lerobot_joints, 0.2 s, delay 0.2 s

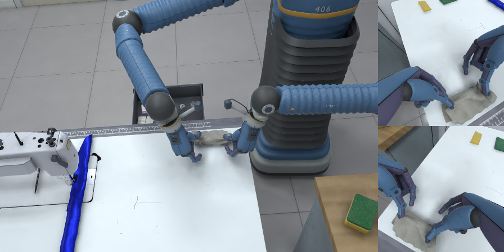R joints 61 74 -50 102 97 -81 36, 627 -475 144, -51 41 -76, 84 5 -54, 35, tips 16 8 144, 14 82 143, 6 35 79, -9 31 71. L joints 90 0 -86 86 73 -73 105, 620 -379 142, -46 -46 -76, -84 -5 54, 9, tips 16 -23 144, 15 -61 142, 6 -34 78, -9 -32 70. Torso joints 230. Camera 1383 -429 1148, -64 -6 -77, -3 100 -5
{"right_j1.pos": 61.1, "right_j2.pos": 73.6, "right_j3.pos": -50.1, "right_j4.pos": 102.0, "right_j5.pos": 97.0, "right_j6.pos": -81.4, "right_j7.pos": 35.6, "right_grip.pos": 30, "right_thumb_x.pos": 15.5, "right_thumb_y.pos": 8.4, "right_thumb_z.pos": 143.9, "right_index_x.pos": 14.1, "right_index_y.pos": 82.1, "right_index_z.pos": 143.4, "right_middle_x.pos": 6.0, "right_middle_y.pos": 34.9, "right_middle_z.pos": 79.1, "right_ring_x.pos": -8.6, "right_ring_y.pos": 31.2, "right_ring_z.pos": 70.8, "left_j1.pos": 89.7, "left_j2.pos": -0.4, "left_j3.pos": -85.5, "left_j4.pos": 86.4, "left_j5.pos": 73.3, "left_j6.pos": -73.2, "left_j7.pos": 105.2, "left_grip.pos": 8, "left_thumb_x.pos": 16.5, "left_thumb_y.pos": -23.5, "left_thumb_z.pos": 144.4, "left_index_x.pos": 14.6, "left_index_y.pos": -61.4, "left_index_z.pos": 142.1, "left_middle_x.pos": 6.1, "left_middle_y.pos": -34.2, "left_middle_z.pos": 78.4, "left_ring_x.pos": -8.9, "left_ring_y.pos": -31.8, "left_ring_z.pos": 70.1, "t1.pos": 230.2}

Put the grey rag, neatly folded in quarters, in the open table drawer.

{"right_j1.pos": 61.6, "right_j2.pos": 79.8, "right_j3.pos": -49.6, "right_j4.pos": 115.2, "right_j5.pos": 80.7, "right_j6.pos": -75.0, "right_j7.pos": 60.8, "right_grip.pos": 27, "right_thumb_x.pos": 14.5, "right_thumb_y.pos": 8.9, "right_thumb_z.pos": 144.1, "right_index_x.pos": 14.6, "right_index_y.pos": 75.3, "right_index_z.pos": 142.7, "right_middle_x.pos": 6.2, "right_middle_y.pos": 35.2, "right_middle_z.pos": 79.6, "right_ring_x.pos": -8.6, "right_ring_y.pos": 31.2, "right_ring_z.pos": 70.9, "left_j1.pos": 96.2, "left_j2.pos": 3.2, "left_j3.pos": -90.2, "left_j4.pos": 97.4, "left_j5.pos": 60.2, "left_j6.pos": -71.1, "left_j7.pos": 101.1, "left_grip.pos": 7, "left_thumb_x.pos": 15.5, "left_thumb_y.pos": -21.5, "left_thumb_z.pos": 143.4, "left_index_x.pos": 14.5, "left_index_y.pos": -60.9, "left_index_z.pos": 142.0, "left_middle_x.pos": 6.2, "left_middle_y.pos": -34.3, "left_middle_z.pos": 80.7, "left_ring_x.pos": -8.9, "left_ring_y.pos": -31.8, "left_ring_z.pos": 70.2, "t1.pos": 230.4}
